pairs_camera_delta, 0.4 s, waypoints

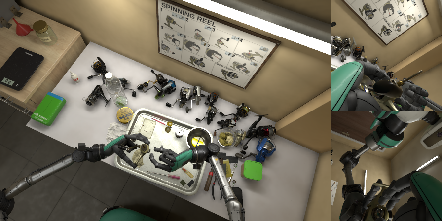R -41 164 816, -90 -40 17, -40 61 -68, 19, tips 15 30 124, 24 64 126, 6 64 125, -10 40 66, -21 39 60. L -96 158 805, 90 41 -16, -44 81 -39, 84, tips 15 5 125, 23 -91 126, 6 -97 126, -10 -43 56, -22 -42 51. Base. Camera 1039, 0 -36 -93

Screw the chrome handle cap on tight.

R: position x=-10 y=-5 z=+2 rotation rx=+17.7 ry=+8.1 rz=-3.5 grip=-6 thumb thumb_x=+0 thumb_y=+3 thumb_z=+0 index index_x=+0 index_y=-5 index_z=+0 middle middle_x=+0 middle_y=-4 middle_z=+0 ring ring_x=+0 ring_y=+1 ring_z=-1 little little_x=+0 little_y=+0 little_z=+0 | L: position x=+0 y=+0 z=+0 rotation rx=+0.1 ry=+0.0 rz=+0.0 grip=-15 thumb thumb_x=+1 thumb_y=-34 thumb_z=+2 index index_x=+0 index_y=+16 index_z=+0 middle middle_x=+0 middle_y=+16 middle_z=-1 ring ring_x=+0 ring_y=+1 ring_z=+0 little little_x=+0 little_y=+0 little_z=+0
